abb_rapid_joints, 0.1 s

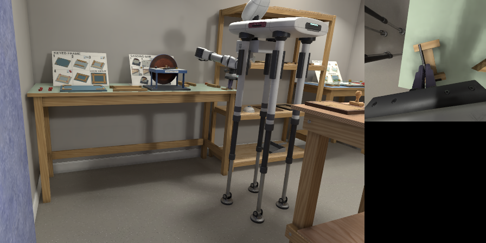R joints -30 102 93 135 79 90 157, 503 -161 841, -4 20 -98, 99 17 0, 5. Torso joints 567. Base. Camera -1113 1621 1111, 76 -60 -25, -61 -79 5
MoveAbsJ [-30.0,102.2,93.0,134.9,78.5,90.2,156.6], vmax, fine, tool0;
g_MoveTo 4.6;
Set_torso [567.2];
Set_base [0.0,0.0,0.0];

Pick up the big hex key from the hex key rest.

MoveAbsJ [-31.2,103.1,90.8,135.4,76.6,91.1,157.2], vmax, fine, tool0;
g_MoveTo 0.3;
